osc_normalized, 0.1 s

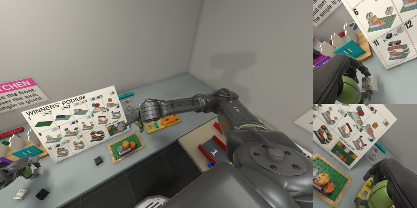R 431 -130 955, 0 -1 -100, 100 9 0, 27, tips 15 17 124, 15 76 125, 6 44 74, -10 40 64, -21 39 59. L 512 358 842, 0 0 -100, -98 -19 0, 12, tips 12 -27 123, 24 -65 126, 6 -44 71, -10 -40 64, -21 -40 57. Base. Camera 94 -40 1440, 62 -36 -70, -50 -87 0

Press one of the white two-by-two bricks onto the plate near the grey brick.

[0.006, -0.074, 0.036, 0.002, 0.002, 0.020, 0.43, 0.000, 0.000, 0.000, 0.000, 0.000, 0.000, 0.000, 0.000, 0.000, 0.000, 0.000, 0.006, 0.000, 0.000, 0.000, -0.010, -0.134, 0.050, 0.000, 0.000, -0.018, 1.00, 0.000, 0.000, 0.000, 0.000, 0.009, -0.006, 0.000, 0.000, -0.008, 0.000, 0.000, -0.007, 0.005, -0.007, -0.008, 0.000, 0.000, 0.000]
